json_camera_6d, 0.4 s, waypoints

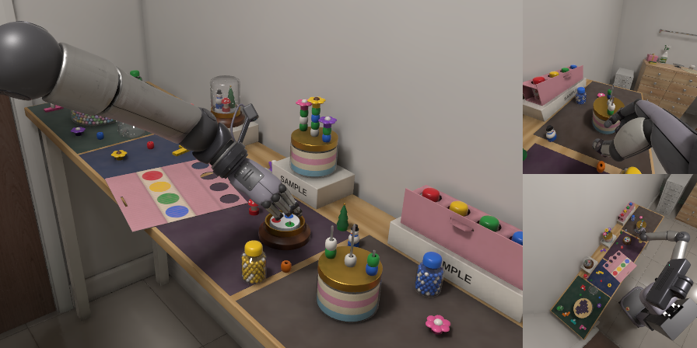R 49 54 921, 54 54 64, 50 41 -77, 13, tips 13 21 105, 13 57 106, 5 37 62, -8 34 55. Base. Camera 609, 1 -88 -47
{"arm": {"position": [0.049, 0.054, 0.921], "rotation": [0.677, -0.734, 0.052, 0.499, 0.407, -0.765], "gripper": 0.013, "thumb": [0.013, 0.021, 0.105], "index": [0.013, 0.057, 0.106], "middle": [0.005, 0.037, 0.062], "ring": [-0.008, 0.034, 0.055]}, "base": [0.000, 0.000, 0.000]}

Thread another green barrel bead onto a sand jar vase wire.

{"arm": {"position": [-0.028, -0.002, 1.066], "rotation": [0.427, -0.873, 0.236, 0.824, 0.268, -0.499], "gripper": 0.014, "thumb": [0.013, 0.021, 0.105], "index": [0.013, 0.058, 0.106], "middle": [0.006, 0.037, 0.062], "ring": [-0.008, 0.034, 0.055]}, "base": [0.000, 0.000, 0.000]}
